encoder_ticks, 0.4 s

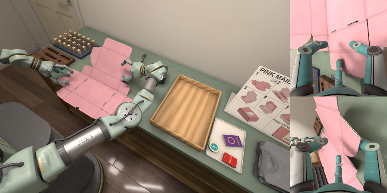R joints 79 27 -68 39 -79 90 -108, 686 -132 122, 12 85 -51, -1 -52 -86, 63, tips 0 -39 146, 34 20 146, -34 20 146. L joints 75 65 -91 122 -129 39 -110, 507 190 43, 51 -55 -66, -86 -35 -37, 66, tips 0 40 147, 34 -20 147, -38 -20 147. Torso joints 271. Base. Camera 198 -498 680, 54 25 -80, 50 -87 7
2948,2350,1271,2493,1152,3075,815,63,0,-39,146,34,20,146,-34,20,146,2906,2792,1008,3441,585,2489,802,66,0,40,147,34,-20,147,-38,-20,147,271,0,0,2048

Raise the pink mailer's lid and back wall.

2927,2476,1302,2788,1154,2982,1011,62,0,-39,147,34,20,146,-34,20,147,2866,2799,1011,3426,534,2477,843,63,0,40,147,34,-20,147,-34,-20,147,271,0,0,2048
